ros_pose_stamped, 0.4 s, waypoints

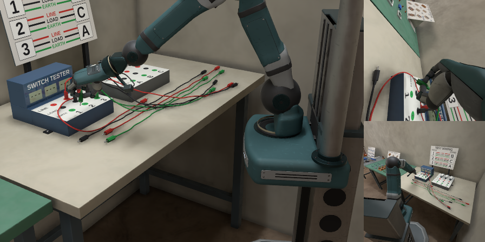R 664 -27 119, 43 -34 -84, 87 40 28, 1, tips 18 35 106, 19 56 108, 6 45 63. Base. Camera 203 1272 667, 10 -90 -43, -99 -11 -1
pose: {position: {x: 0.6640, y: -0.0265, z: 0.1189}, orientation: {x: 0.546, y: 0.788, z: -0.020, w: 0.285}}
gripper: {position: 0.0010}
thumb: {thumb_x: 0.0178, thumb_y: 0.0345, thumb_z: 0.1058}
index: {index_x: 0.0186, index_y: 0.0564, index_z: 0.1076}
middle: {middle_x: 0.0064, middle_y: 0.0447, middle_z: 0.0629}
base: {forward: 0.0000, left: 0.0000, turn_left: 0.000}

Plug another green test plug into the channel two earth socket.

pose: {position: {x: 0.6797, y: -0.0841, z: 0.1219}, orientation: {x: 0.429, y: 0.781, z: -0.128, w: 0.436}}
gripper: {position: 0.0000}
thumb: {thumb_x: 0.0186, thumb_y: 0.0406, thumb_z: 0.1028}
index: {index_x: 0.0200, index_y: 0.0488, index_z: 0.1029}
middle: {middle_x: 0.0064, middle_y: 0.0445, middle_z: 0.0631}
